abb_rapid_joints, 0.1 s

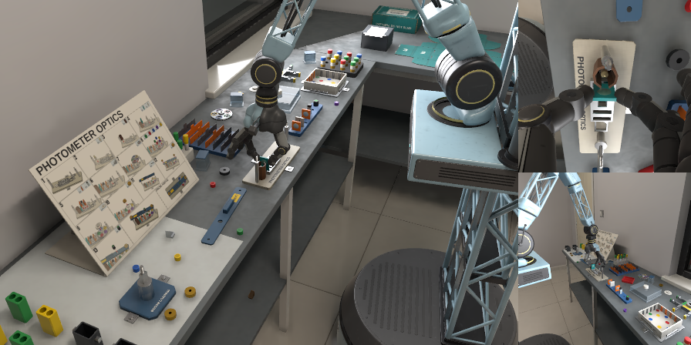R joints -12 29 -3 127 3 21 18, 568 91 67, 4 1 -100, 98 -19 4, 24, tips 0 -25 176, 30 95 176, 0 23 178, -30 94 177. Torso joints 493. Base. Camera 255 1297 888, 22 -79 -58, -97 -25 -1
MoveAbsJ [-12.5,29.1,-2.7,127.3,3.5,21.4,17.6], vmax, fine, tool0;
g_MoveTo 24.4;
Set_thumb [0.0,-25.1,175.8];
Set_index [30.3,94.9,176.2];
Set_middle [0.0,22.5,177.9];
Set_ring [-30.3,94.2,176.5];
Set_torso [492.9];
Set_base [0.0,0.0,0.0];

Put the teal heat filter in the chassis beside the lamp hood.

MoveAbsJ [-12.4,29.5,-2.6,127.3,3.5,20.9,17.6], vmax, fine, tool0;
g_MoveTo 9.4;
Set_thumb [0.0,-14.1,172.3];
Set_index [30.3,94.5,176.4];
Set_middle [0.0,4.7,171.8];
Set_ring [-30.3,94.1,176.6];
Set_base [0.2,0.0,0.0];
